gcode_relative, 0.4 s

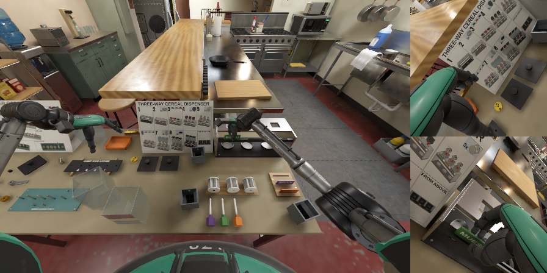R 565 -136 974, 3 -3 -100, 100 4 3, 16, tips 15 31 124, 24 62 125, 7 62 125, -10 40 63, -21 38 57. L 454 385 1065, 1 1 -100, -90 43 0, 96, tips 15 12 123, 21 -106 124, 4 -106 125, -13 -107 122, -28 -104 102. Base. Head 0 45. Camera 87 0 1457, 70 0 -71, 0 -100 0

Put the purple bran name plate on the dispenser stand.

T1 G91 G1 X-0.8 Y-1.9 Z17.7 A0.0 B0.0 C0.0 S15.8
T1 M100 (ring) 0.1 -0.2 2.3
T1 M100 (little) -0.4 0.9 1.2
